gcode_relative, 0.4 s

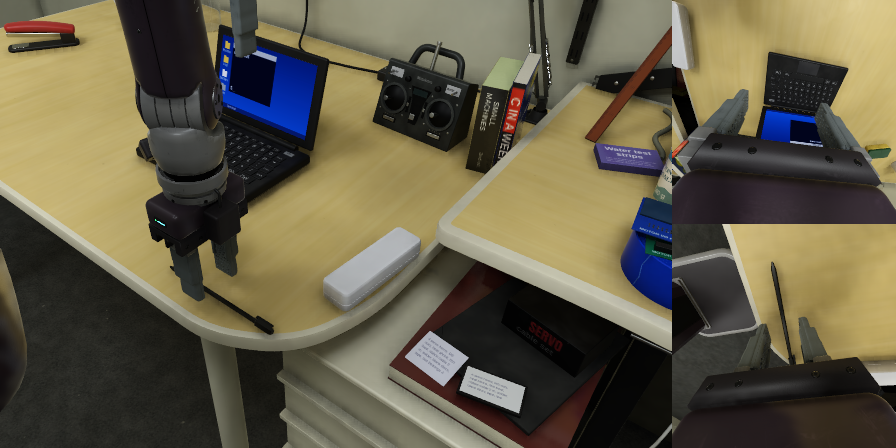R 369 35 35, 0 0 -100, 100 1 0, 41. L 543 180 235, 0 0 -100, 0 100 0, 94. Camera 84 -355 482, 63 46 -62, 61 -79 2

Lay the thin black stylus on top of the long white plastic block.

T1 G91 G1 X1.3 Y0.4 Z-21.6 A0.4 B0.2 C-0.5 S41.0
